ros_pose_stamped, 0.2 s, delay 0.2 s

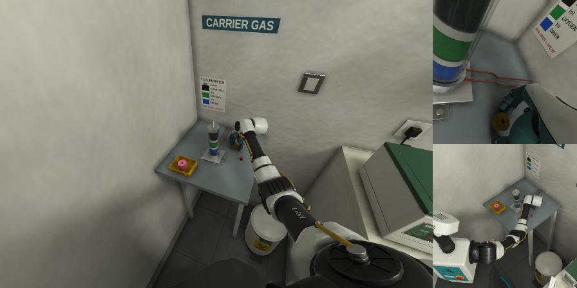R 624 -418 20, 0 0 -100, 100 9 0, 43, tips 15 18 124, 24 75 126, 6 76 125, -10 40 66, -21 39 60. Base. Head -25 40. Camera 83 -40 618, 67 -32 -67, -42 -91 1
pose: {position: {x: 0.6241, y: -0.4182, z: 0.0200}, orientation: {x: 0.674, y: 0.739, z: 0.002, w: 0.000}}
gripper: {position: 0.0425}
thumb: {thumb_x: 0.0152, thumb_y: 0.0181, thumb_z: 0.1243}
index: {index_x: 0.0237, index_y: 0.0754, index_z: 0.1257}
middle: {middle_x: 0.0062, middle_y: 0.0758, middle_z: 0.1251}
ring: {ring_x: -0.0101, ring_y: 0.0401, ring_z: 0.0662}
little: {little_x: -0.0214, little_y: 0.0388, little_z: 0.0598}
base: {forward: 0.0000, left: 0.0000, turn_left: 0.000}
head: {pan: -0.433, tilt: 0.704}

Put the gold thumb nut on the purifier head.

pose: {position: {x: 0.6248, y: -0.4179, z: 0.0176}, orientation: {x: 0.674, y: 0.739, z: 0.002, w: 0.000}}
gripper: {position: 0.0116}
thumb: {thumb_x: 0.0152, thumb_y: 0.0289, thumb_z: 0.1245}
index: {index_x: 0.0236, index_y: 0.0621, index_z: 0.1256}
middle: {middle_x: 0.0063, middle_y: 0.0636, middle_z: 0.1254}
ring: {ring_x: -0.0104, ring_y: 0.0402, ring_z: 0.0664}
little: {little_x: -0.0209, little_y: 0.0389, little_z: 0.0600}
head: {pan: -0.432, tilt: 0.704}
